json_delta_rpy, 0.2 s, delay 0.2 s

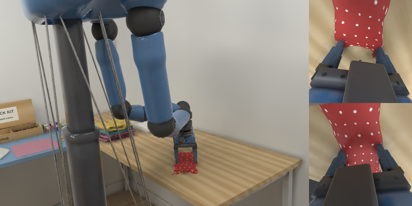R 363 62 813, 1 0 -100, 85 -53 0, 77. L 430 180 813, 0 0 -100, -79 61 0, 80. Base. Camera -304 -1041 1368, 42 88 -20, 89 -44 -7

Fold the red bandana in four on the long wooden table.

{"right": {"position": {"x": -0.6, "y": 0.1, "z": 0.0}, "grip": 0.89}, "left": {"position": {"x": 1.0, "y": 1.8, "z": 0.0}, "rotation": {"roll": 0.1, "pitch": 0.1, "yaw": 0.0}, "grip": 0.90}}
